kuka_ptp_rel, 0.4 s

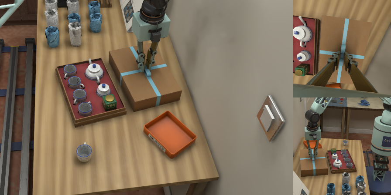R joints 55 52 91 0 37 -67, 526 -703 90, 0 0 -100, 22 -98 0, 17. Torso joints 159. Camera -488 -421 1067, 64 -20 -74, -17 -98 11

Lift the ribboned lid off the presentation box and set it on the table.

GRIP(28.6)
